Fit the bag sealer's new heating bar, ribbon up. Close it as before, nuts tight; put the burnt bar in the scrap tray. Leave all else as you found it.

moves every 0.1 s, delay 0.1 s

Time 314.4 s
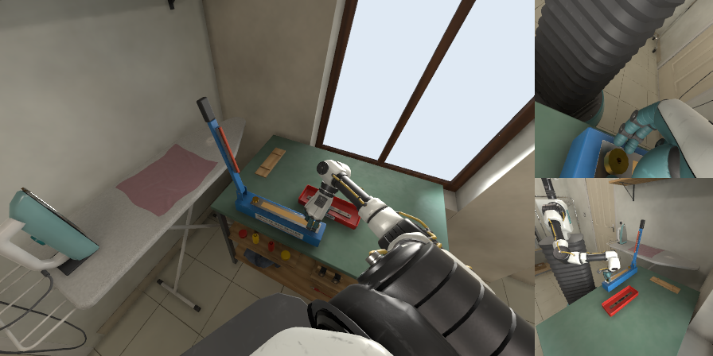C546 R542671357499600500436499423031t515524624i524570625m507570625r490541566l479539559e574606303 E467546

R500499499
Rt500505500i500496500m500496500
hold
Rt500505500i500496500m500496500
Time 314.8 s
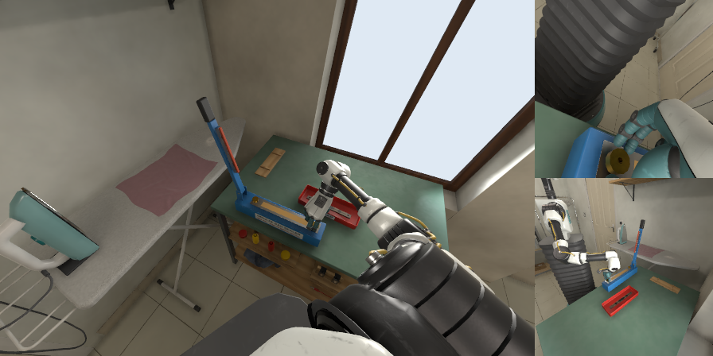C546 R542671357499600500436499423027t515526624i524568625m507568625r490541566l479539559e574606304 E467546

Rt500502500i500496500m500495500
Rt500499500i500496500
Ri500495500m499500500
Rt500507498i500498499m500499499
Rt501515496i499497498m500496498r500500497l500501498
R500499500500501500500t501515496i499497498m500495498l501500497
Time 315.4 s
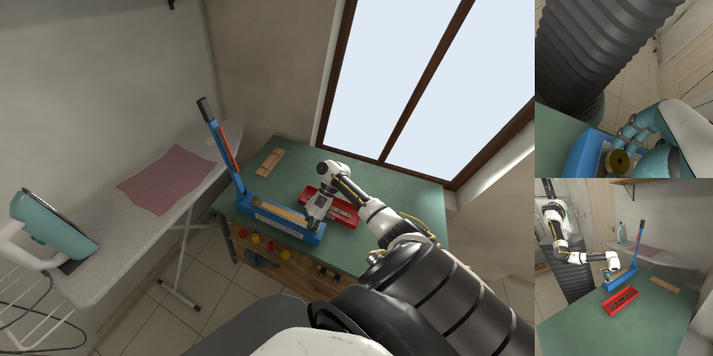C546 R542671357500600500436499423022t515526625i524564626m506564625r490541566l479539559e574606304 E467546

R499499499500508500500t501513497i499495499
R499498499500517500500t502511497r500500497l501501497
R499498499500532500500m500495498l501500497
R500499499500543500500t502513497i499494498m500494498r500500497
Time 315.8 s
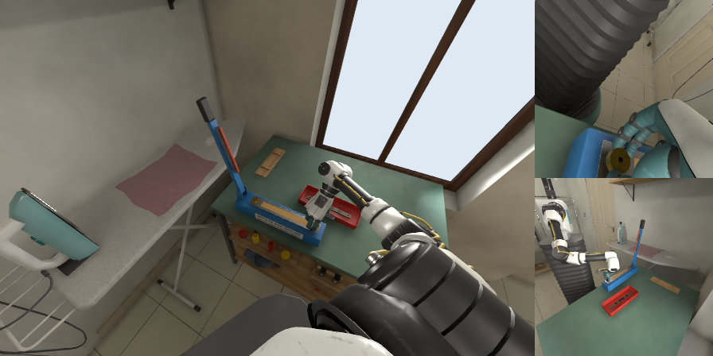C546 R542671357500600499429499430020t515529624i524564625m506564625r490541563l479539556e577604302 E467546

R500498499500549500500t502514496r500500497l500500498
R499498499500549500500t502516496i499493498m499493498l500500498
R499499499501547500500t503516495r500501497
R499499499501544500500i499492498m499492497l500501498
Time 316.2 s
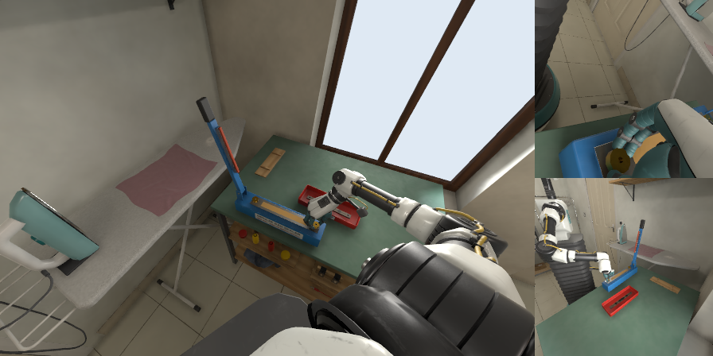C546 R542671357500600499402500481019t515529624i524564625m506564625r491540559l479539553e592590298 E467546

R499499500501539500500m500493497
R499499500500533500500r499501499
R499499500500527500500
R499499499500524500500r499501499l500501500
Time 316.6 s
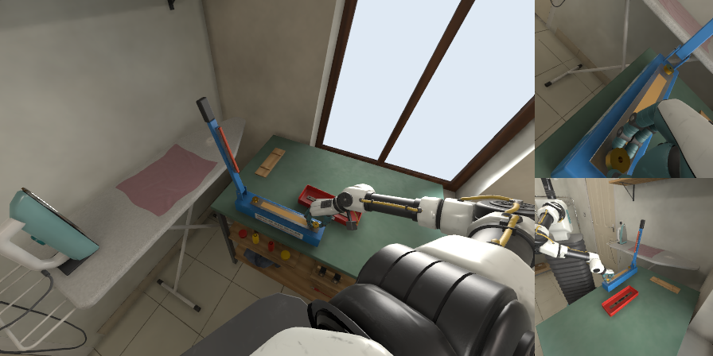C546 R542671357500600500406500533019t515530624i524564625m506563625r490541557l479540551e600575297 E467546

R498499499501523500500
R498498499501524500500
R498498499500526500500
R498498500500528500500
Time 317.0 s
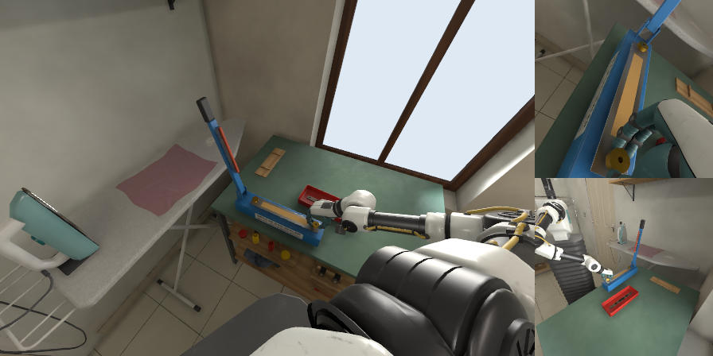C546 R542671357500600500420500560019t515529624i524564625m506563625r490542556l478541551e602577291 E467546

R498498500500532500500
R498498500501540500500
R499499500500549500500
R499498500500553500500
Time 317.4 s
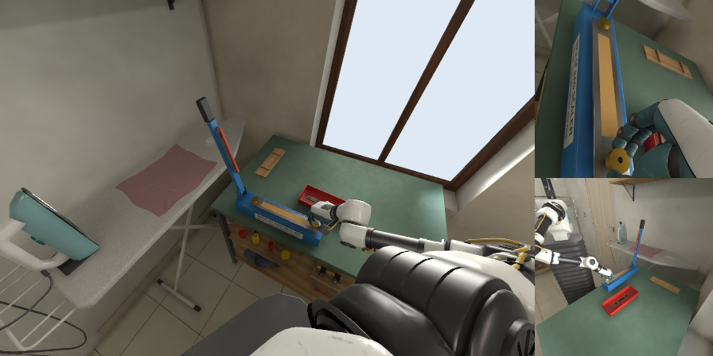C546 R542671357499600500451500587019t515529624i524564625m506563625r490542556l478541551e600589279 E467546

R499498500500554499500
R498499501500554499500
R498499501500553499500
R498498501500553499500
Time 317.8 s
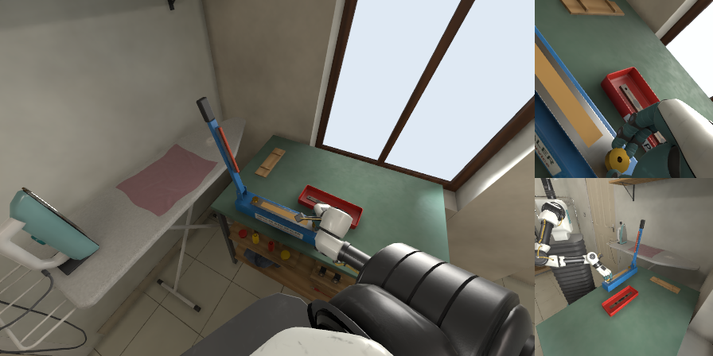C546 R542671357499600501519500598019t516529624i524564625m506563624r490542556l478541551e583613266 E467546

R499498501499551499500
R499498501499545499500
R499498501500535499500
R499498501500520499500
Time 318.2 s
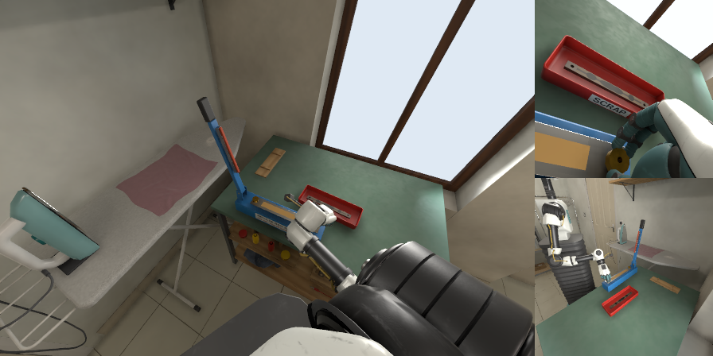C546 R542671357500600500575500566019t515529624i524564625m506563624r490542556l478541551e560627268 E467546

hold
hold
R500498501500497500500t503514497i498493498m500494498r500501499
R500498501500494500500t501506499i499497499m500498499
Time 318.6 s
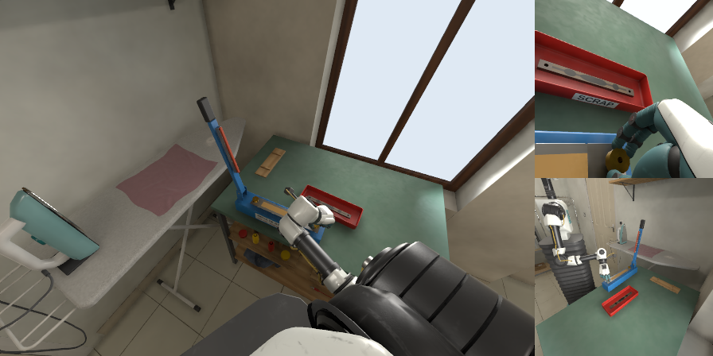C546 R542671357500600501586499551019t515529624i524564625m506563625r490542556l478541551e555628271 E467546

R500498500500486500500t500499500i500501500m500501500r500499500
R499499500500477500500t500498499i501503500m500503500r500499500
R499499500500462500500t499496499i501504500m500505500
R500499500500449500500i500504500
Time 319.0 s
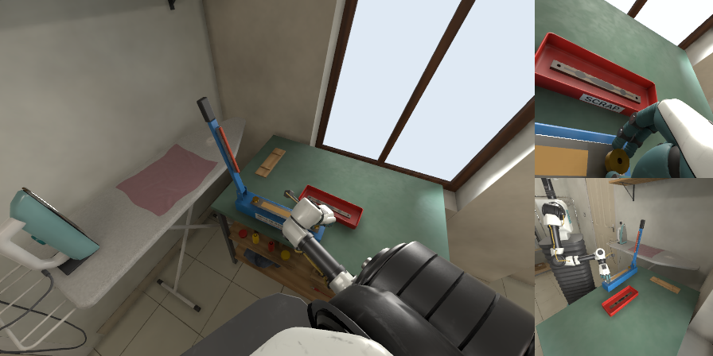C546 R542671357500600501576499564023t515527624i524565625m506564625r490542556l478541551e560627268 E467546

R500499499500441500500
R499499499500439500500r500499502l500499501
R498499499500438500500m500501500
R498498500500440501500t500500501r500499506l500499503
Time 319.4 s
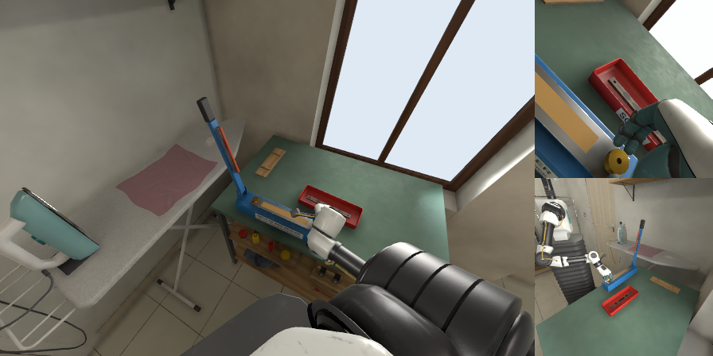C546 R542671357501600501516499599029t515524623i524569625m506568625r490542557l478541551e584612267 E467546

R498498500499446501500m500501501
R498498500499454501500l501499506
R499499500500461500500r500500502
R499498500500468500500r500500502
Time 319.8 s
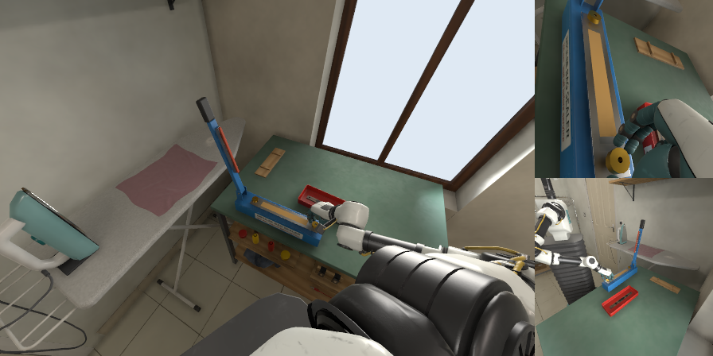C546 R542671357500600500446500584030t514524624i524569625m506569625r490541562l478540555e601588280 E467546

R500498501500473500500r500500502l500500502
R500498500500475500500r500500502
R500499500500477500500r500500502
R499499500500477500500
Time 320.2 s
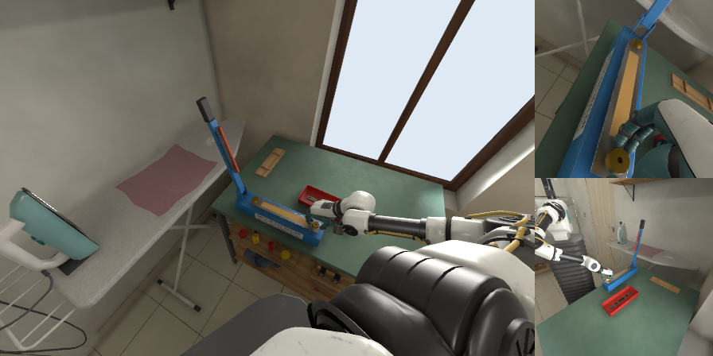C546 R542671357500600500418500558030t515524624i524569625m506569626r490541565l478539559e602577291 E467546

R498498499499476500500
R497498498499475500500
R498498498500470500500
R498498499500463500500
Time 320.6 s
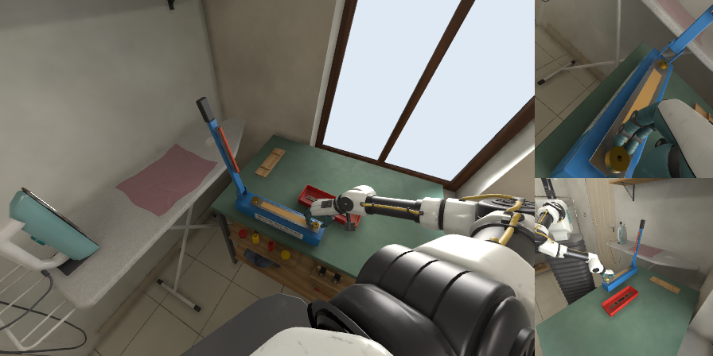C546 R542671357500600500405500530030t515524624i524569625m506569626r490541566l478539559e600575297 E467546

R498498499500456500500
R497498499499453500500
R498499499499452500500
R499499500500452500500
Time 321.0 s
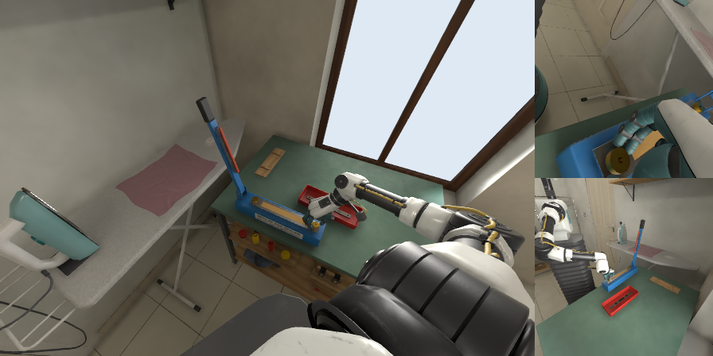C546 R542671357499600500402500478030t515524624i524569625m506569626r490541566l478539559e592590298 E467546

R499499499500454499500
R500499499500463499500
R500499499499479499500
R501499499500492499500
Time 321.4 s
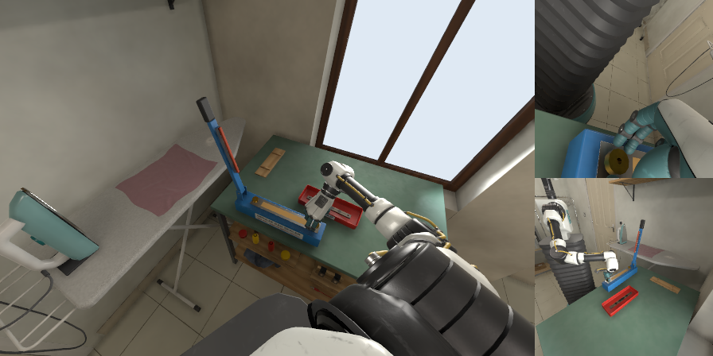C546 R542671357499600500431499428030t515524624i524569625m506569626r490541566l478539559e576605303 E467546

hold
R500499499500500499500
R500499499
hold
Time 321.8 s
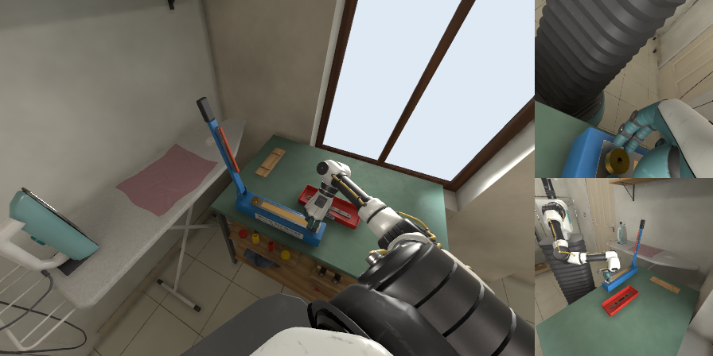C546 R542671357499600500436499423030t515524624i524569625m506569626r490541566l478539559e574606304 E467546

Rt500505500i500495500m500495500
hold
Rt500505500i500495500m500494500
Rt501500500i500495500m500494500
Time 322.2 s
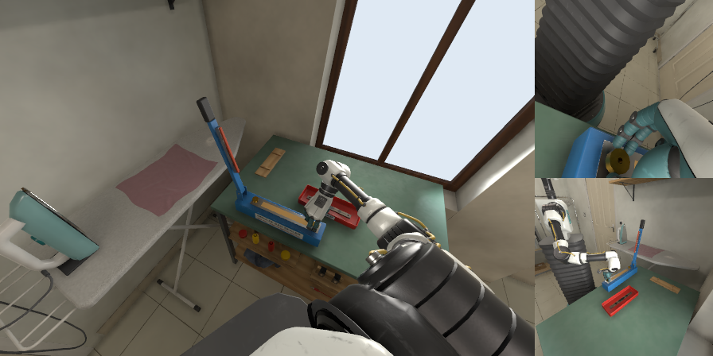C546 R542671357499600499436499423024t515527625i524566625m506566626r490541566l478539559e574606304 E467546

Rt501503499i499498500m500498499
Rt501510497i499496498m500496497r500500498l501500498
Rt501517495i499494497m500494496r500500497
Rt502518495i499493498m500492497l501500497
R499498499500501500500r500500497
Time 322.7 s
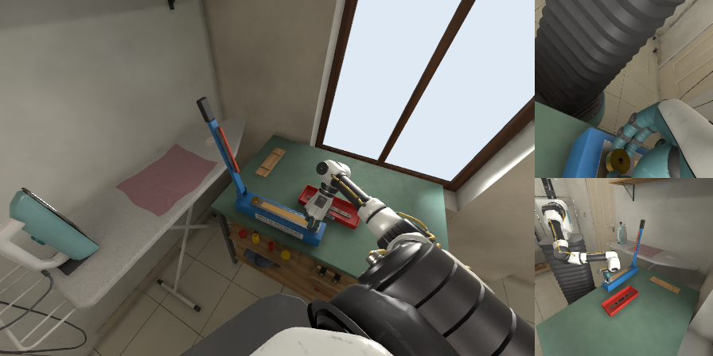C546 R542671357500600499436499423020t515529624i524564625m506564625r490540564l479539558e574606304 E467546

R499498499500508500500i498492498r500500497l501500498
R499498499500517500500t501515496l500500498
R500498499500532500500r500500497l500500498
R500498499501543500500
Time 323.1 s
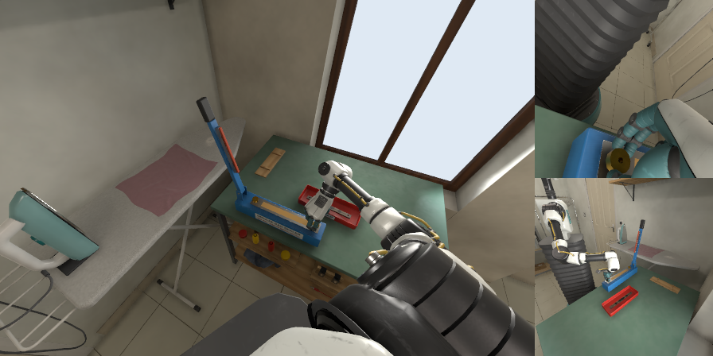C546 R542671357500600499429499430019t515529624i524564625m506564625r490540561l479539555e576604303 E467546

R500498499501550500500t502516495r500501497l500501498
R499498499500550500500
R499498500500547500500
R500498500500544500500r500501498l500501498
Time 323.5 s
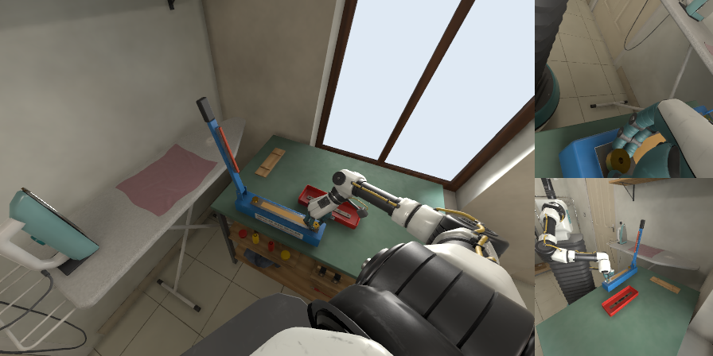C546 R542671357500600500402500482019t514530624i524564625m506564625r490541558l479540553e593590297 E467546

R500498500501539500500
R500499500501533500500
R499499500501527500500m499491496r499501499l500501499
R499498500500524500500
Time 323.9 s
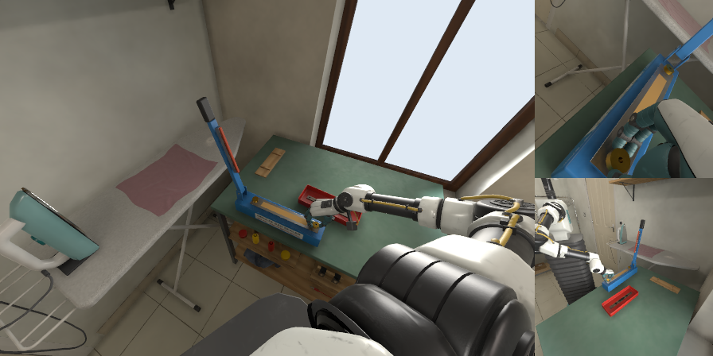C546 R542671357500600500406500533019t514530624i524565625m507564626r490542556l478541551e600575297 E467546

R499498500500523500500
R499498500500524500500
R498498499501526500500
R498498500501528500500
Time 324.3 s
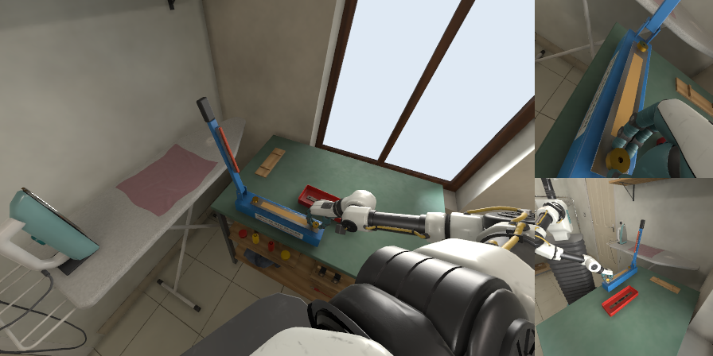C546 R542671357499600500420500560019t515530624i524565625m506564625r490542556l478542551e602577291 E467546

R499498500500532500500
R499498500500540499500
R499498500500548499500
R499498500501553499500
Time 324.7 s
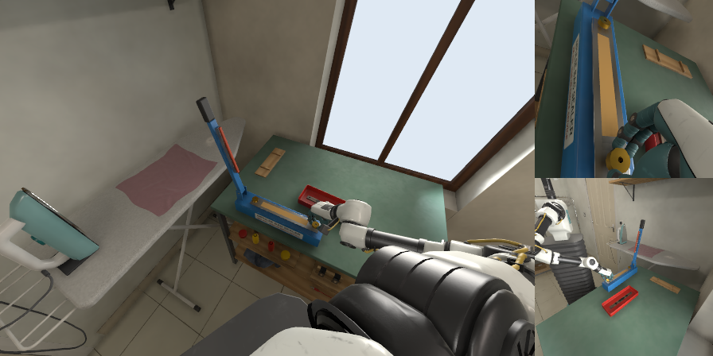C546 R542671357499600500451500587019t515530624i524565625m506564625r490542556l478542551e600589279 E467546

R499498500501554500500
R499498501500553500500
R499498501500553499500
R499498501500553499500t500515496m500493498r500501500
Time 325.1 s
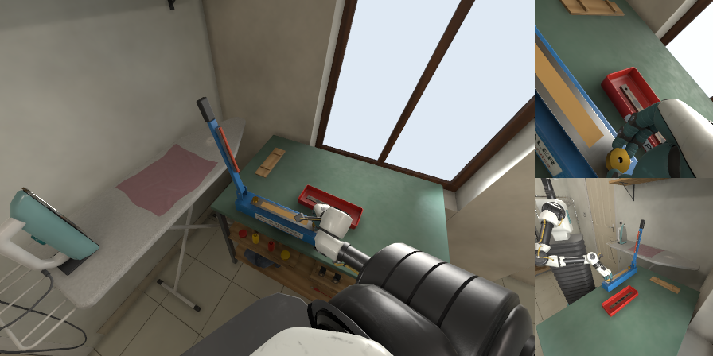C546 R542671357499600501519500598019t515530624i524564625m506564625r490542556l478542551e583613266 E467546

R499498500500550499500
R500498500499545499500
R500498500499535499500
R500498500499520499500
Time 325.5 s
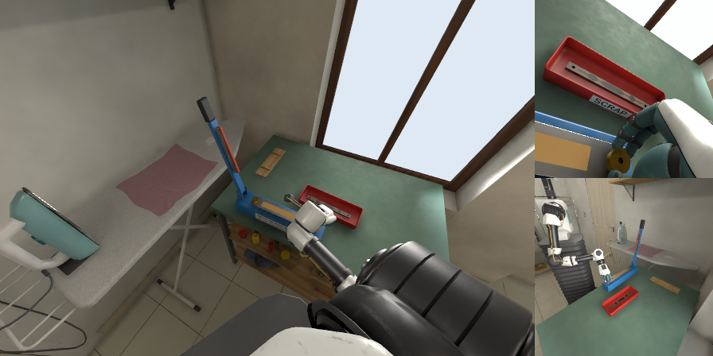C546 R542671357499600501575500566019t514530624i524564625m506564625r490543556l478542551e561627268 E467546

hold
hold
R500498499500498500500t503514496i499494498m500494497
R500498499500495500500t501506499i500497499m500498499
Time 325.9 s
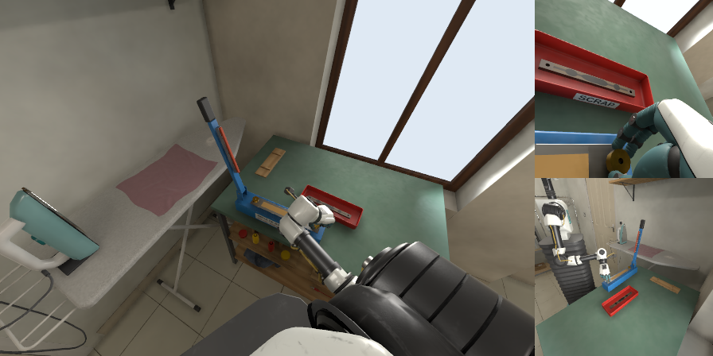C546 R542671357500600500586500552019t513529624i523564625m506564625r490543556l478542551e555628271 E467546

R500498499500487500500t500499500i500501500m500501500
R500498499500477500500t499497500i500503500m500503500
R500498500500461500500t499496500i500505500m500505500
R500499500500449500500t499497500
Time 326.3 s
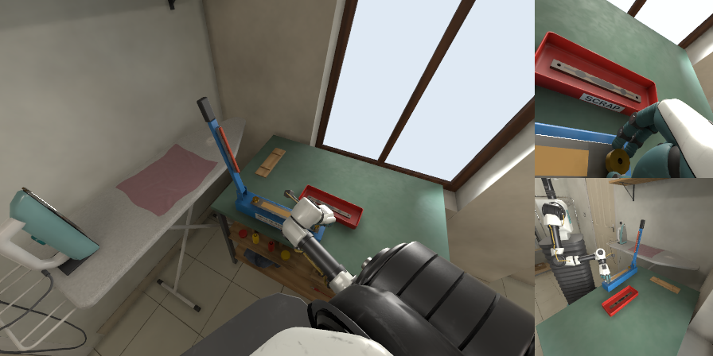C546 R543671357500600500577500564023t514527625i524565625m505565625r490543556l478542551e560627268 E467546

R499499499501441500500i500502500
R499499499501439501500t500499499
R498499499500438501500t501499500m500501500r500498503l501498504
R498498500499439500500i500501500r500499503l500499503
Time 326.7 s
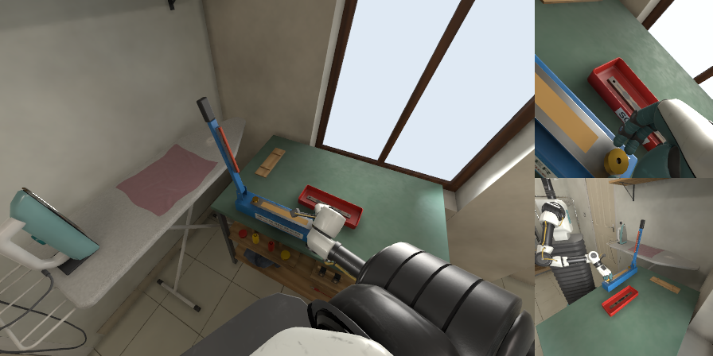C546 R543671357501600501516499599030t513524624i524569625m505569625r490543556l478542551e584612266 E467546

R497498500500446501500m501501500r500498507l501498506
R497498500500453501500t501500500r500500504
R498499500500461501500r500499503l500499502
R499498501500467500500r500500502l500500502
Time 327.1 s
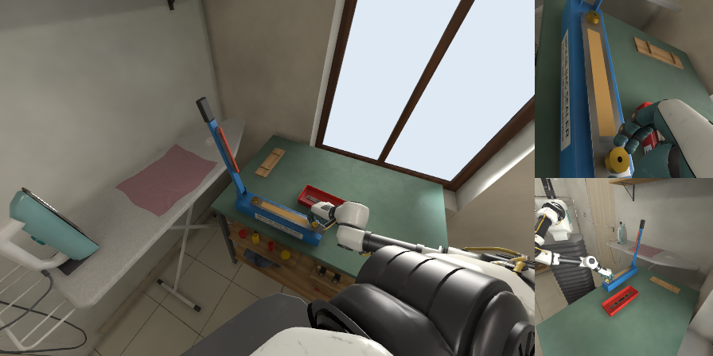C546 R542671357500600500447500585031t514523624i524570625m506570625r490541562l478540556e601588280 E467546

R499498501500473500500r500500502
R499498500500476500500r500500502l501499502
R500499499500477500500r500500502l501500502
R500498499500477500500
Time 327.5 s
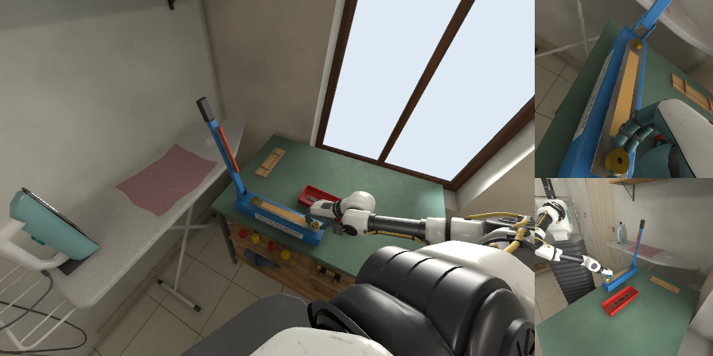C546 R542671357500600500418500558031t515523624i524570625m506570625r490541564l478539558e602577291 E467546

R499498499499476500500r500499501
R497498499499475500500r500499501
R497498499499470500500
R497498498500463500500
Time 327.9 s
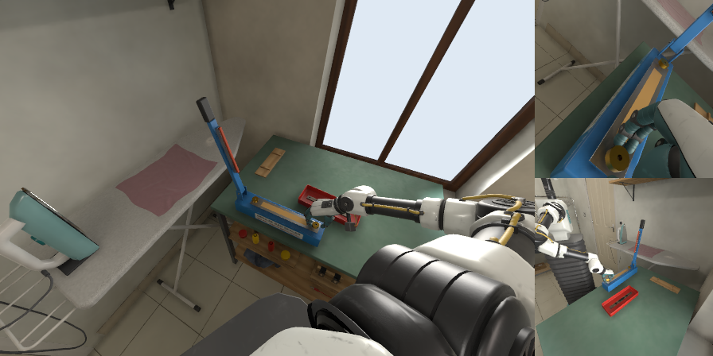C546 R543671357500600500405500530031t515523624i524570625m506570625r490540566l479539560e600575297 E467546

R498498499500457500500
R498498499500453500500
R499499499500451500500
R499499499500452500500
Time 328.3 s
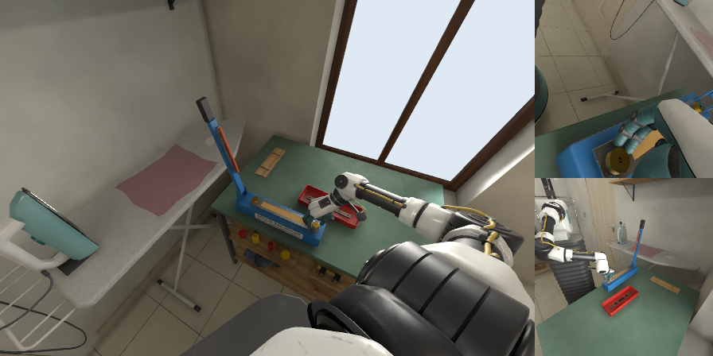C546 R542671357499600500402499478031t515523624i524570625m506570625r490540566l479539560e592591298 E467546

R499499499499454499500
R499499500499463499500
R500499499499479498500
R501499499
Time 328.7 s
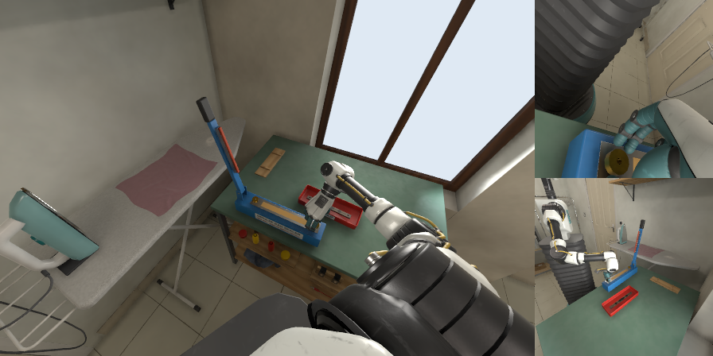C546 R542671357498600499431498428031t515523624i524570625m506570625r490540566l479539560e576605303 E467546

hold
R500499499501500500500
hold
hold
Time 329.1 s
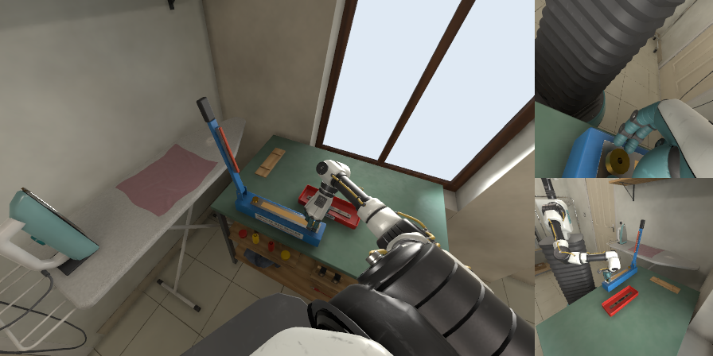C546 R542671357500600499436499423031t515523624i524570625m506570625r490540566l479539560e574606304 E467546

Rt500505500i500496500m500495500
hold
Rt500505500i500496500m500495500
Rt501500500i500496500m500495500
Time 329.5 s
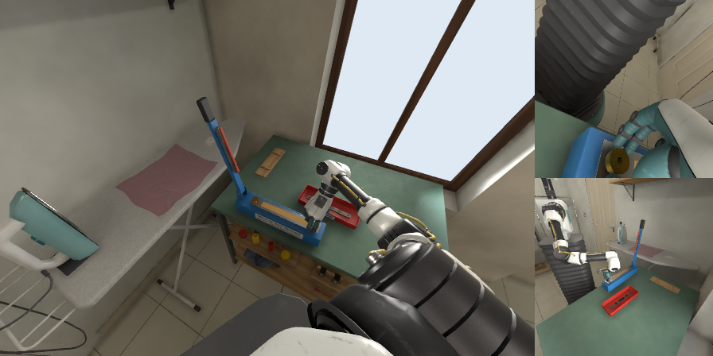C546 R542671357499600500436499423025t515526624i524567625m506567625r490540566l479539560e574606303 E467546

Rt500499500i500496500m500495500
Ri500495500m500499500
Rt500505499i500499500m500498499
Rt501512497i499498499m500495498r500500498l500500498
Rt502517496i499495498m499492497r500500497
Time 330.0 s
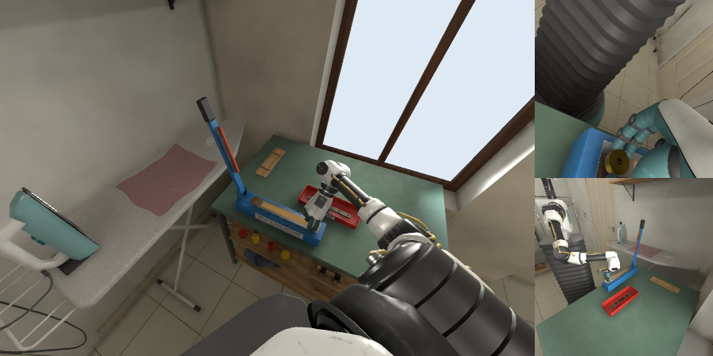C546 R542671357499600500436499423023t515526625i524563626m507564626r490540566l479539560e574606304 E467546

Rt501513497i499495498m499494497l501500497
R499498499500501500500m499493497r500500497
R499498499500508500500r500500497l501501498
R499498499500517500500l500500498
